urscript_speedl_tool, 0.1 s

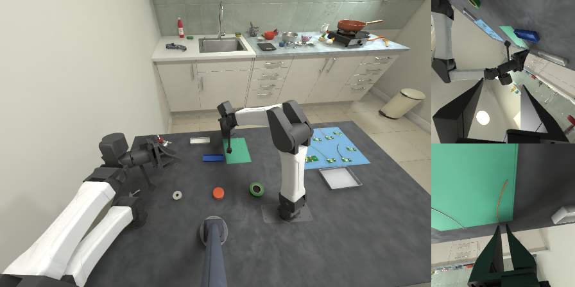R 59 625 564, -12 82 56, -98 -1 -19, 13. L -157 475 319, 85 18 49, -52 41 75, 75. Camera 1440, 0 77 63, 100 0 0

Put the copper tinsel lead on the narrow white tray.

speedl(in_tool([0.000, 0.000, 0.000, 0.00, 0.00, 0.00]), a=5) # right
rq_move(211) # right
speedl(in_tool([0.000, 0.000, 0.000, 0.00, 0.00, 0.00]), a=5) # left
rq_move(0) # left
